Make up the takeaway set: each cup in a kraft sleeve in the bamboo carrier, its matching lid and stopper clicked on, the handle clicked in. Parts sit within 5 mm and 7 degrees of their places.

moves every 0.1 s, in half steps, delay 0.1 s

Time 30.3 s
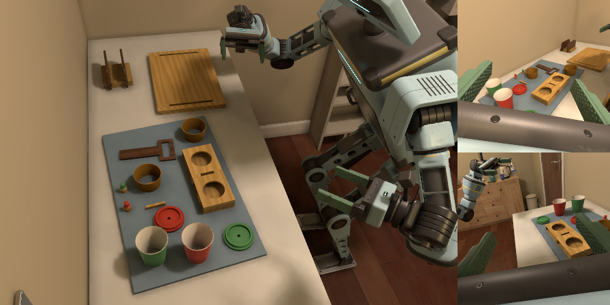C547 R522682523504506400400492496110e566732608 L560667392416508553553530579110e648723387

hold
B502497498
B508490493
B515482488
B520476483
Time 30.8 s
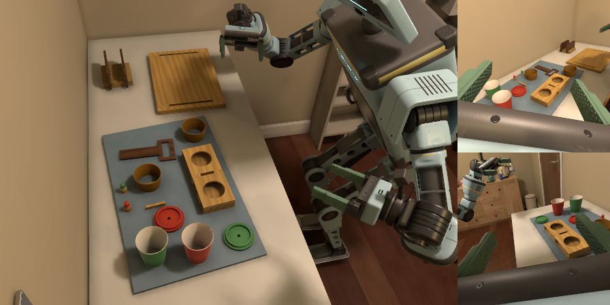C547 R519682529502506400400492498110e564732613 L554667396417507555555530578110e641723390

B523473481
B522473482
B517478486
B510487491
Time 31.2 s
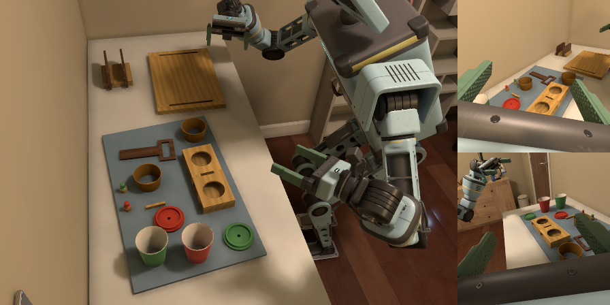C547 R508682544497506400400493503110e559732624 L537667410420508559558530575110e627723398

hold
hold
hold
hold
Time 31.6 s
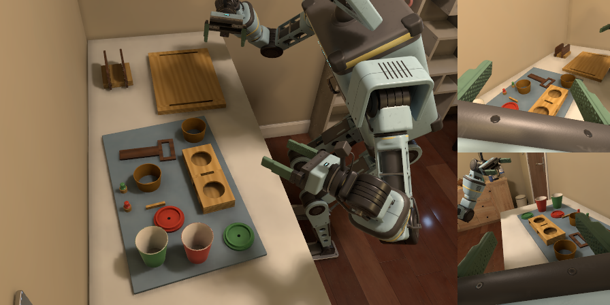C547 R508682546496506400400492504110e558732627 L535667412420508560559530575110e622723401

hold
hold
hold
L491494494494494506500
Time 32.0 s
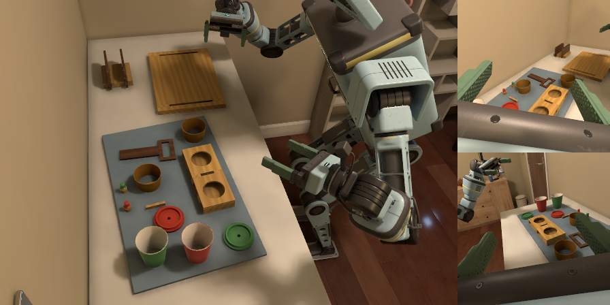C547 R507682547496506400400492504110e558732627 L535667412420508560559530575110e622723401

L480488487488488510497
L467482478482480516500
L460476471476474522500
L456472468473470524500
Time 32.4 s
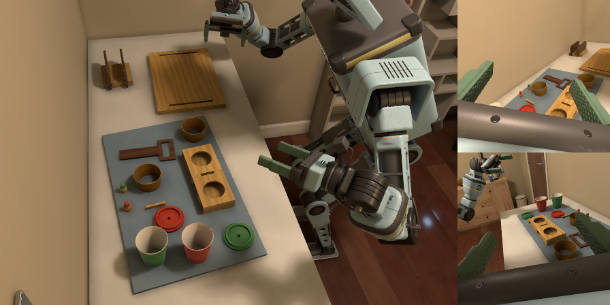C547 R507682547496506400400492504110e558732627 L528664408412505547544547577107e620722400

L455468467471468525496
L455468467471470525500
L455470467471470525500
L456470468471468525500
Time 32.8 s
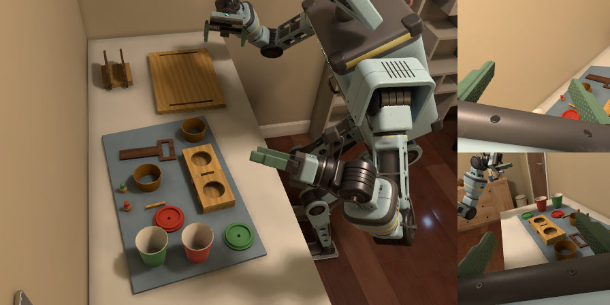C547 R507682547496506400400492504110e558732627 L518657400403495526515570570103e616720399

L460468473471468525496
L464468480471468525500
L465468486471468525500
L470470493471470525500e458518517
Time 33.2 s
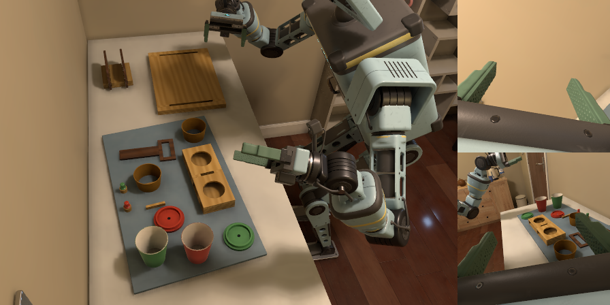C547 R507682547496506400400492504110e558732627 L510649396402479505485584553099e611721399

L473470498471470525500e452524525
L475470506467474526500
L480470513461480524500
L483474518460482523500
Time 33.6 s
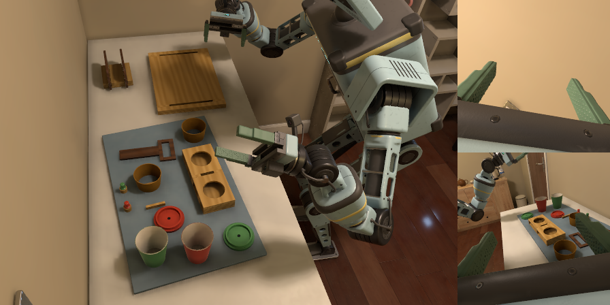C547 R507682547496506400400492504110e558732627 L504642397408460495460588525099e603724403

L484472524460484523500
L487474532460486523500
L490474537460484523500
L492476540460484523500
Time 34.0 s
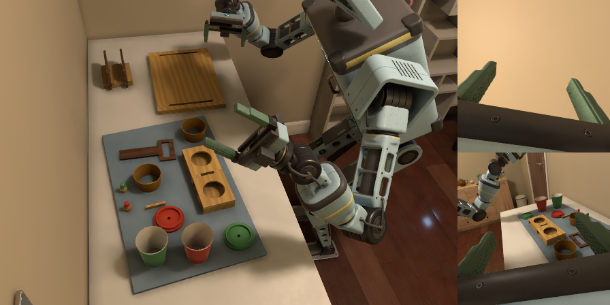C547 R507682547496506400400492504110e558732627 L501636404417444499444582491099e598724404

L493476545460486523500
L495478548459486521500
L497480552459484521500
L497484552460484523500
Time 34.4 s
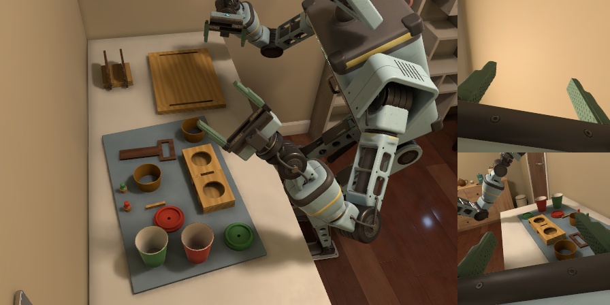C547 R507682547496506400400492504110e558732627 L500631414428432510434564460099e594723404

L497486552458486524500
L498490553457486522500
L498494553459484521500
L498498558460486523500
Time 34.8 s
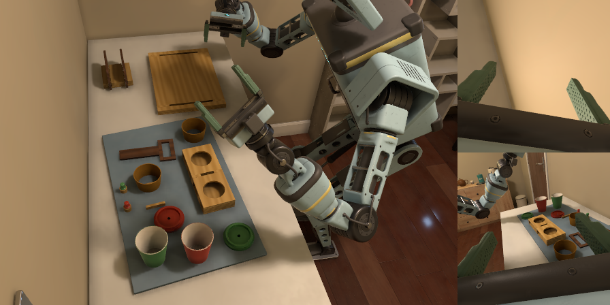C547 R507682547496506400400492504110e558732627 L499629426438425525432535436099e591720403

L498506560458490524500
L499512569457494522500
L497520578456496520500
L498528579456498520500e484482493
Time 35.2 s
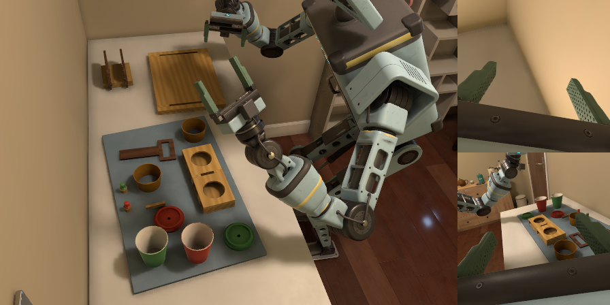C547 R507682547496506400400492504110e558732627 L499631442449427546433500426099e588716401

L501538580456500523500
L500544578456500523500
L500548578454498521500
L500550578456498520500
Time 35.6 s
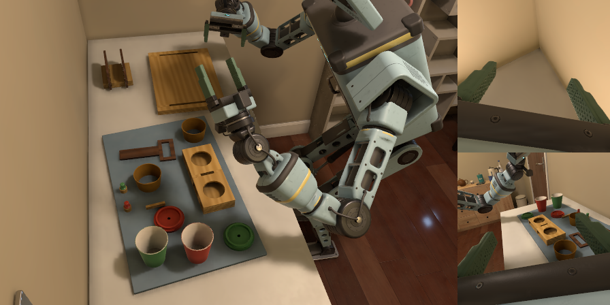C547 R507682547496506400400492504110e558732627 L499639457460437566436468430099e585714401

L500552578456498520500
L497554575454498521500
L497554570454498521500
L497558566454498521500
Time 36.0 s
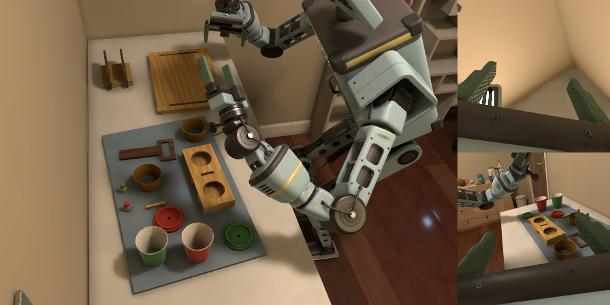C547 R507682547496506400400492504110e558732627 L498653476468460586447433449099e579707399

L494560563456498520500
L492562559456498520500
L492564555456498523500
L490566549456498523500
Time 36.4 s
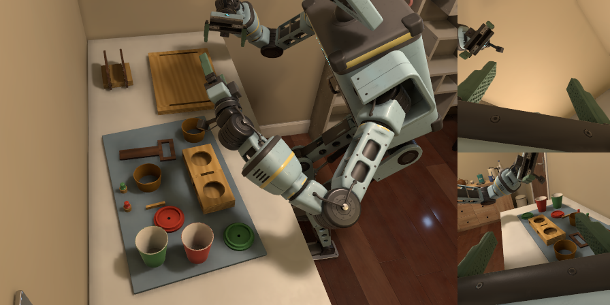C547 R507682547496506400400492504110e558732627 L497666489471485595461412474099e574702399

L490566544456498520500
L490562537453500520500
L493552526453504520500
L491548520455506519500
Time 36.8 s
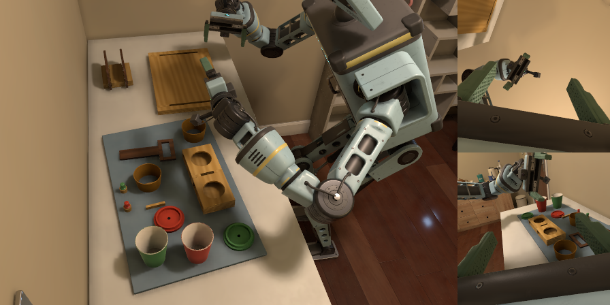C547 R507682547496506400400492504110e558732627 L495680498472514595476403507099e568694400

L492548517455504519500
L491548515456504520500
L491548515454506521500
L489550512455506519500
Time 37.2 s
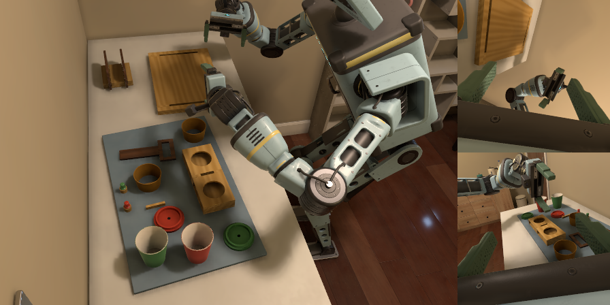C547 R507682547496506400400492504110e558732627 L493691501472541587492409541099e562688402

L488550510455504519500
L488550507455504519500
L487550506453504520500
L486552504453506520500
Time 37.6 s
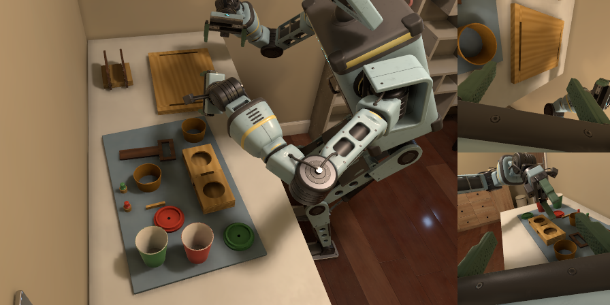C547 R507682547496506400400492504110e558732627 L490702503467564569507428569099e556682406

L486552504454506521500
L485550502456504520500
L486550500455504519500
L485550498453504520500
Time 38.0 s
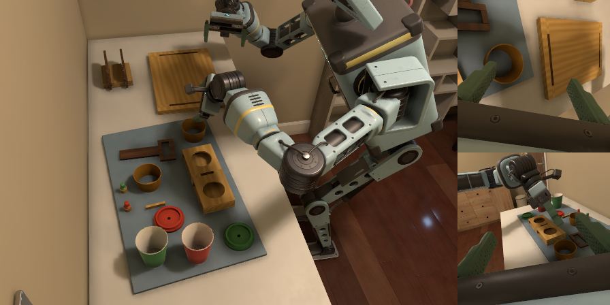C547 R507682547496506400400492504110e558732627 L486713503458578546519458589099e550679412

L483550496454506521500
L485544498460506518500
L487538499465504515500e476492534
L490528499472502513500
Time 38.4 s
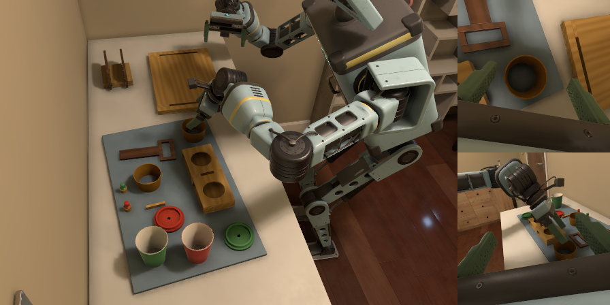C547 R507682547496506400400492504110e558732627 L483723503448582523527490596099e544678420

L492518498482502509500
L497510499490500504500
hold
hold
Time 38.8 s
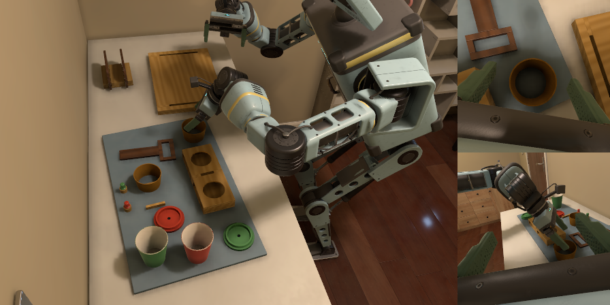C547 R507682547496506400400492504110e558732627 L482726503445582515527500596099e542677423

L500518504
L500536507500500500495
L500542507
L500538504500500500493
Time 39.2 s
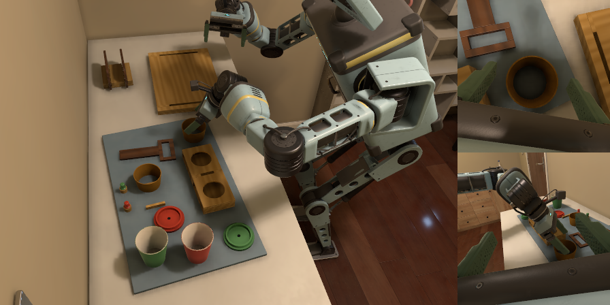C547 R507682547496506400400492504110e558732627 L482731504445582515527500596094e542680424

L501534502
L500528500
L500516500
hold
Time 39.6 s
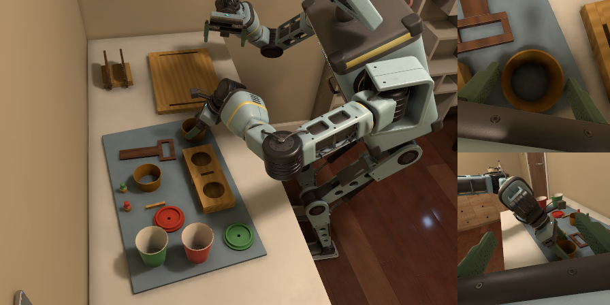C547 R507682547496506400400492504110e558732627 L482738504445582515527500596091e542684425

L500500500
L500500500500500500484
hold
hold
hold
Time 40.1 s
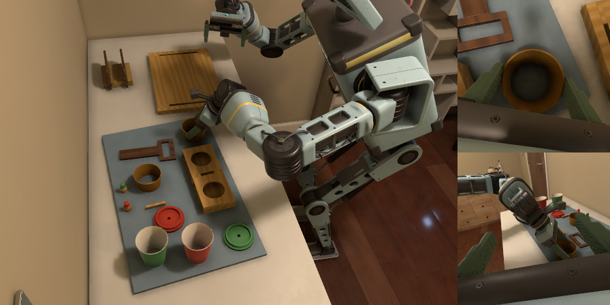C547 R507682547496506400400492504110e558732627 L482738504445582516527500596079e542684425

hold
hold
hold
L500484493e500484493
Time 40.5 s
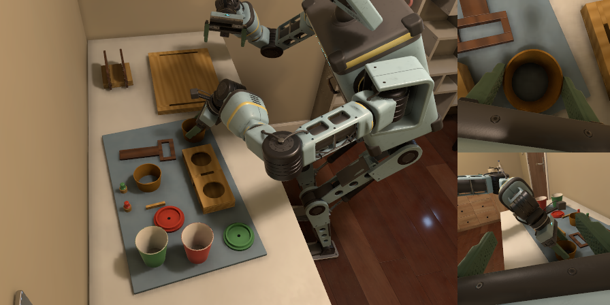C547 R507682547496506400400492504110e558732627 L482738504445582515527500596076e542684425

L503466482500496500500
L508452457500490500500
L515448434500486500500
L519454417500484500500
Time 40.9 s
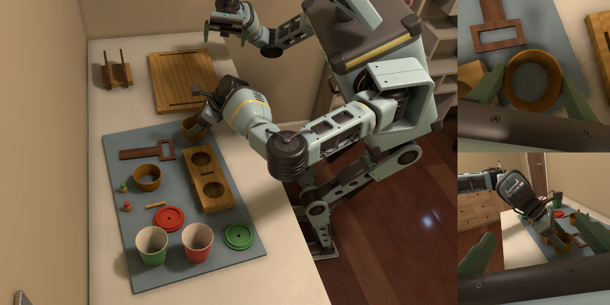C547 R507682547496506400400492504110e558732627 L484728495444582512521500598076e546679418

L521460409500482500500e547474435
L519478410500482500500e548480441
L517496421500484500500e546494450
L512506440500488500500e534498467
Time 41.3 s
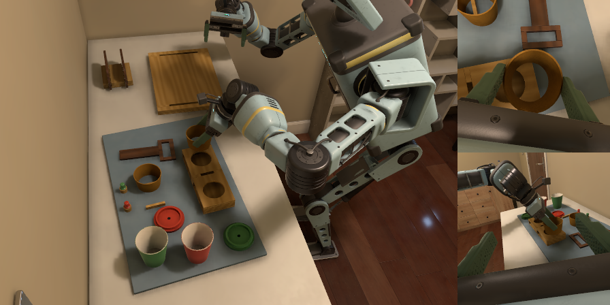C547 R507682547496506400400492504110e558732627 L488723476442582505508500600076e556675405

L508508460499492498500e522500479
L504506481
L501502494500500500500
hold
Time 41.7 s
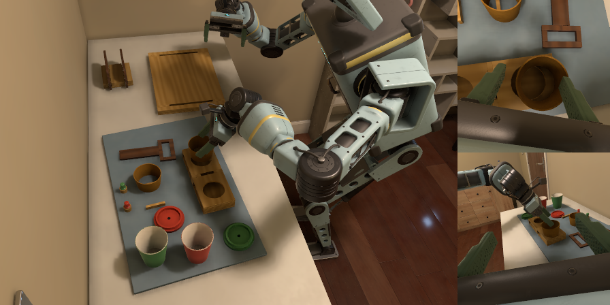C547 R507682547496506400400492504110e558732627 L489724471443582503505500600075e559675402

hold
L501498509500500500522
L500498519
L499498522
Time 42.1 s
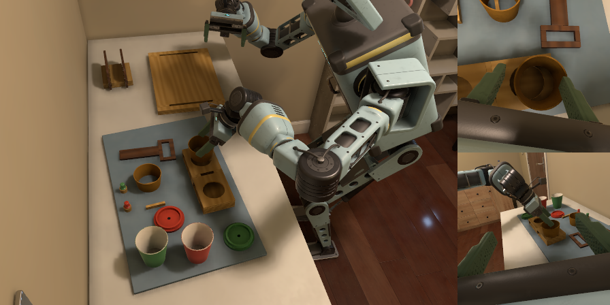C547 R507682547496506400400492504110e558732627 L489724473442582503505500600089e558676403

L499502517500500500506
L501514509
L500524504500500500496
L500526500
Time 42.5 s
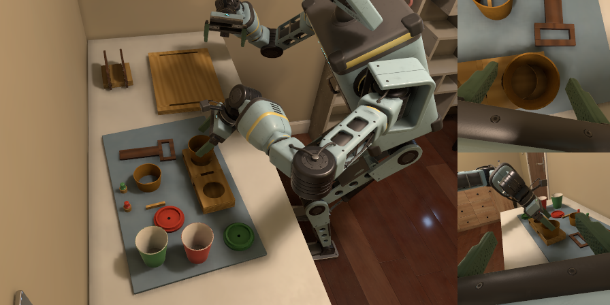C547 R507682547496506400400492504110e558732627 L489727475442582503505500600091e557677405

L500520500
L499512498
L500504500
hold
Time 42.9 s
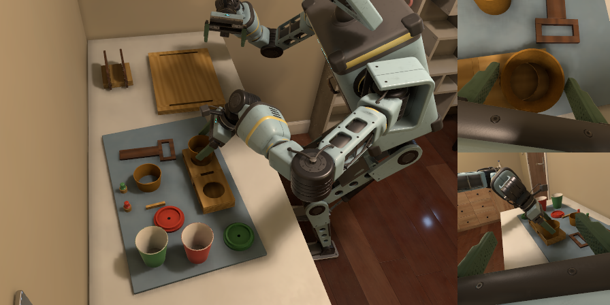C547 R507682547496506400400492504110e558732627 L489730475442582503505500600091e557679405

L500500500500500500484
hold
hold
hold
hold
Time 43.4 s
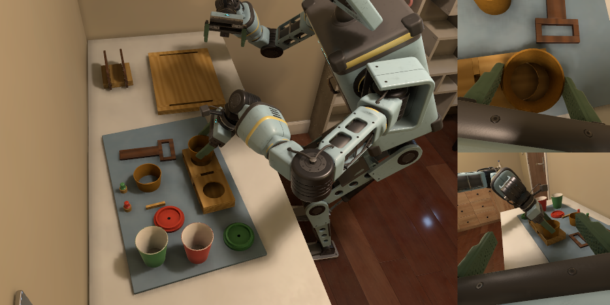C547 R507682547496506400400492504110e558732627 L489730475442582503505500600078e557679405

hold
hold
L501492497
L500486493
L500488481
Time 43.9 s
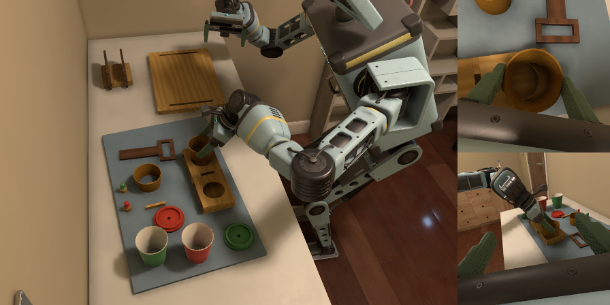C547 R507682547496506400400492504110e558732627 L489728475442582503505500600076e557678404

L499498472
L499506479
L500512493
L500510500
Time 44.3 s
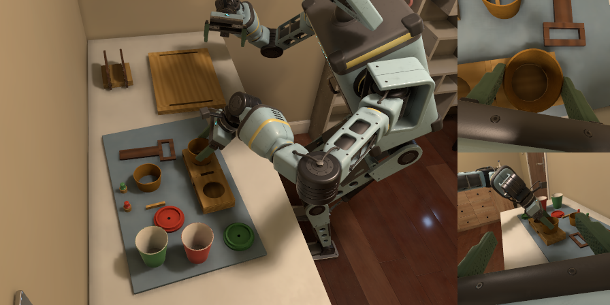C547 R507682547496506400400492504110e558732627 L489728470442582503505500600076e560679402

L500506500500500500516
hold
hold
hold
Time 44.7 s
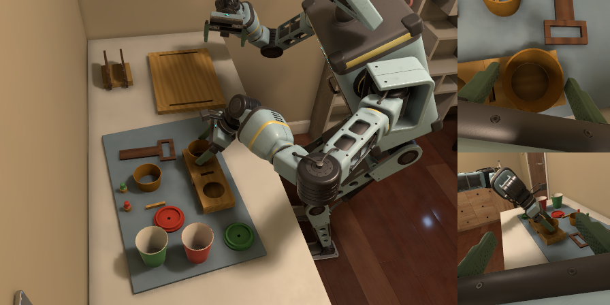C547 R507682547496506400400492504110e558732627 L489730471442582503505500600092e560679402

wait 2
L497480499e499484498
L491464496500500500503e497474499
L466464484500498500500
L438472468498494501500
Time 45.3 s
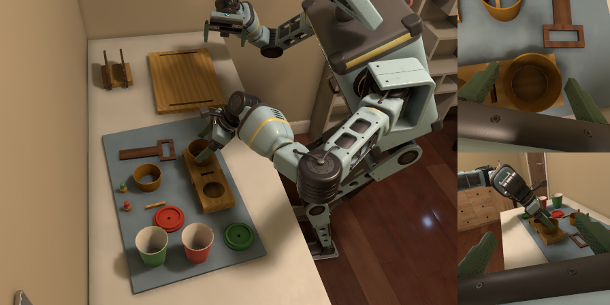C547 R507682547496506400400492504110e558732627 L487725470442582503505500600095e559675402

L418478459499492503500
L412484458501492502500
L410496455501490502500e478494521
L411510456500490504503
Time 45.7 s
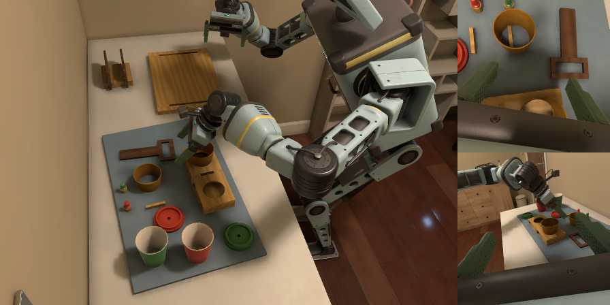C547 R507682547496506400400492504110e558732627 L469720461442581499499500600095e555674406

L422522462499492503500
L435528468499494503500
L455524477499496503500
L472516485499496503500
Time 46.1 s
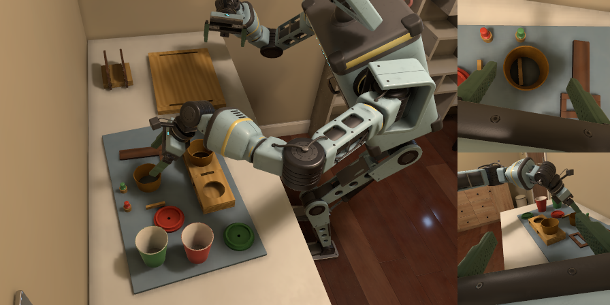C547 R507682547496506400400492504110e558732627 L453725453440580496493500600098e550677412

L486510492
hold
hold
hold
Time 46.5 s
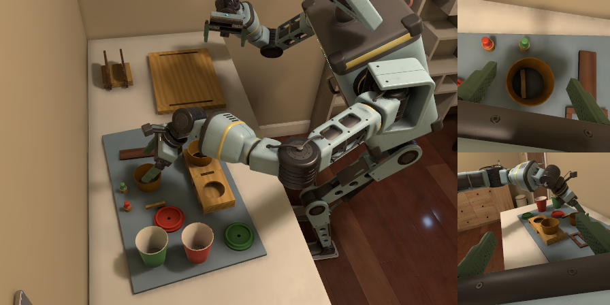C547 R507682547496506400400492504110e558732627 L450727451440580495492500600098e549678413

L498516501
L498532501500500500496
L497540499
L497536499500500500497
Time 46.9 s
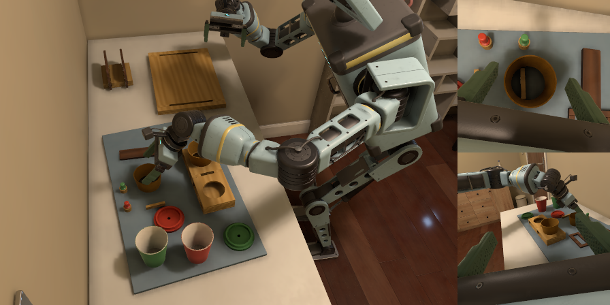C547 R507682547496506400400492504110e558732627 L450732451440580495492500600094e549680414

L500532500
L500526500
L500516500
hold
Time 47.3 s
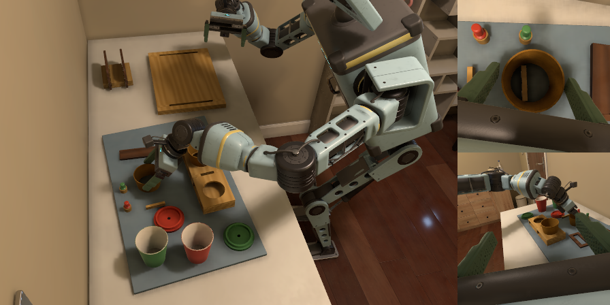C547 R507682547496506400400492504110e558732627 L450738451440580495492500600091e549683414

hold
L501500502500500500484
hold
hold
hold
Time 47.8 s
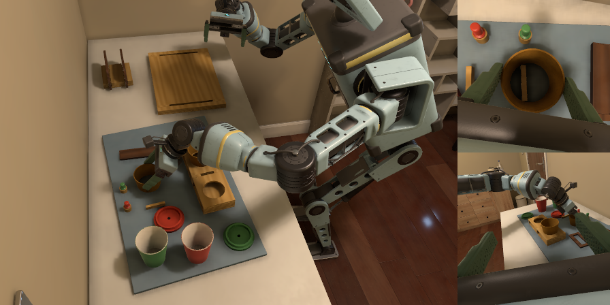C547 R507682547496506400400492504110e558732627 L450738451440580495492500600079e549683414

hold
hold
hold
L502482496
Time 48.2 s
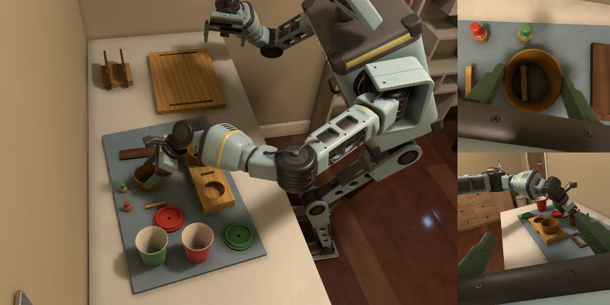C547 R507682547496506400400492504110e558732627 L450738451440580495492500600076e549683414

L506462494e504478491
L516454492e510472482
L531458490500498500500e520474471
L557464485500496500500
